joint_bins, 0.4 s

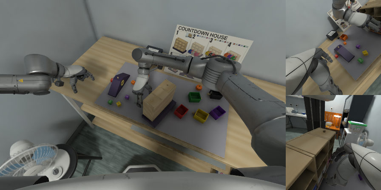R joints 63 22 -70 75 109 -96 -67, 507 -38 71, -29 -32 -90, -75 67 0, 60, tips 12 13 134, 27 89 135, 7 89 136, -11 43 71. L joints 64 79 -96 120 42 -25 45, 576 290 139, 0 0 -100, -78 62 0, 65, tips 9 5 134, 16 -105 135, 7 -47 80, -11 -43 71. Torso joints 800. Base. Head -2 55. Camera 127 -1 686, 56 -2 -83, -3 -100 0

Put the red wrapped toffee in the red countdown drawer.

128 146 142 126 128 144 130 147 128 128 128 128 128 128 128 128 128 128 128 128 124 112 136 118 121 116 142 104 130 118 128 128 140 128 128 128 128 128 128 128 128 128 128 128 128 128
